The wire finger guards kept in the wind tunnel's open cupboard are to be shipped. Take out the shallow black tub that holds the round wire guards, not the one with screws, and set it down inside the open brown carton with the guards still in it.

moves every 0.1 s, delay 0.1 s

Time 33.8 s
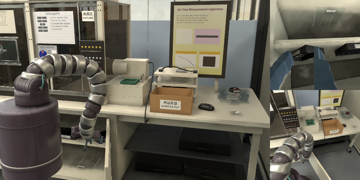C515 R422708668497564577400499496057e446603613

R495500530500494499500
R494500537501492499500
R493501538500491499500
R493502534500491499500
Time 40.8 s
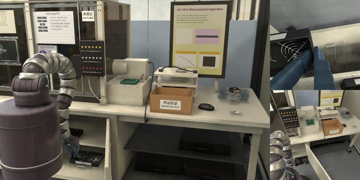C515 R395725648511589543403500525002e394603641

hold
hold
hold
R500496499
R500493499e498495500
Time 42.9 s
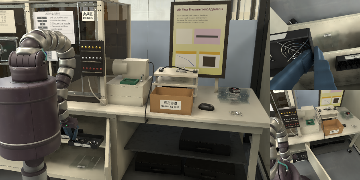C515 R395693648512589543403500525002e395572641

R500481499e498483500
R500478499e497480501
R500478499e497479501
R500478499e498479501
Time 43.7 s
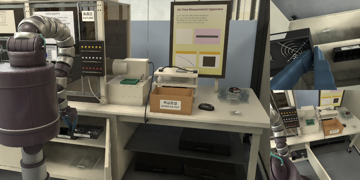C515 R395676648512589543403500525002e395555641

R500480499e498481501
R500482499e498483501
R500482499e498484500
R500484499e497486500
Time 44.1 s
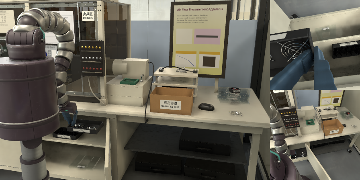C515 R395668648512589543403500525002e395547641

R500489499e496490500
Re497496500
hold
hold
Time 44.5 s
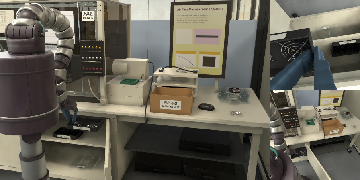C515 R395665648512589543403500525002e395543641

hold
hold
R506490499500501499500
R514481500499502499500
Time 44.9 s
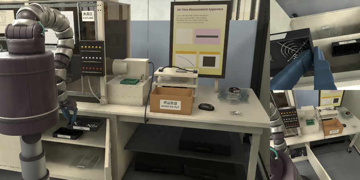C515 R395664648512589543403501526002e395543641

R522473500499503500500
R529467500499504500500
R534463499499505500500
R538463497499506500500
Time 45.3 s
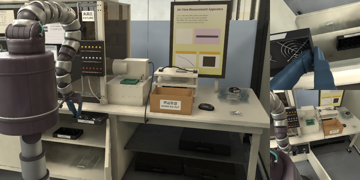C515 R405652648514590541405501531002e406532640

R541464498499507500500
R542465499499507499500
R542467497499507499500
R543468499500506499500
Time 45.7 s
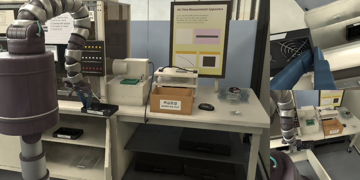C515 R423637648517590539408500540002e422513635

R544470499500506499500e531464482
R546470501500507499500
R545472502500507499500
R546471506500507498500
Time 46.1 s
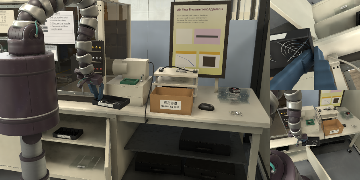C515 R443625649521590538413499549002e436497627

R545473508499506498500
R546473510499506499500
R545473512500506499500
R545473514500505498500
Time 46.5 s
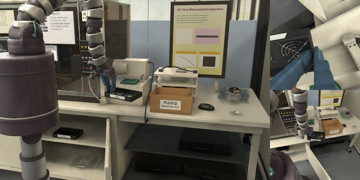C515 R463613653524591535418499557002e444484621

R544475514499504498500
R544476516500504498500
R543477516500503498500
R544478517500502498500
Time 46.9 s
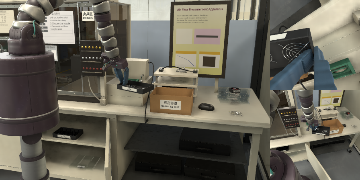C515 R483604660525591533422499562002e451476619

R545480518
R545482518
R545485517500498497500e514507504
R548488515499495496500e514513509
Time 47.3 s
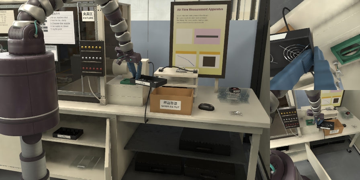C515 R503597667524591532422499562002e459475617

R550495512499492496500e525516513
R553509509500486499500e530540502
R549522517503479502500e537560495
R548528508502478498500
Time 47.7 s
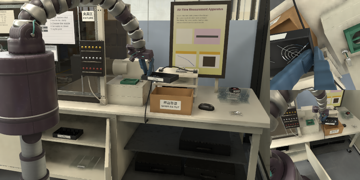C515 R520595673521592534416499554002e466479621

R538527499503480496500e530558486
R521526499503483496500
R507520500503489497500
R500512500502494498500
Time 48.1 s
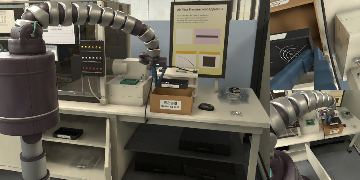C515 R534607673512591540404500529002e479503617

R499504500
hold
hold
R500498499
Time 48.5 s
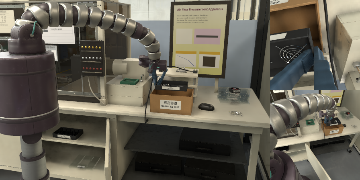C515 R534609674511590542403500526002e480508616

hold
R501502498
R503505496499500500500
R503506496
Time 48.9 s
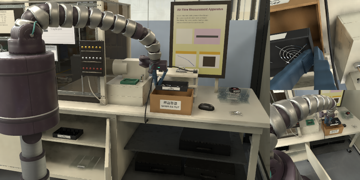C515 R535611673510591541403499525002e481511616

R503504497
hold
hold
R500497499
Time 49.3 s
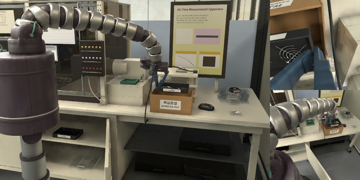C515 R536612672510591541403500526002e481513615

hold
hold
R500501499e499510502
R500508500e499516502
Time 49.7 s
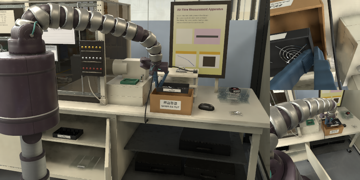C515 R536612672511591541403500526002e481513615

R498516500e499521502
R497521499e500524501
R498524499e501528500
R499520499e501525500
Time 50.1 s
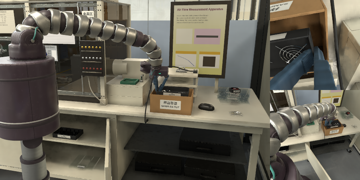C515 R536621672511591541403500526002e481521616

R499513499e500518501
R498513499e500518501
R498508499499500499500
hold
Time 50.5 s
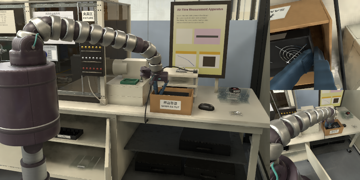C515 R536629672510591540403500526002e481529615

hold
hold
hold
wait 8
R499499499
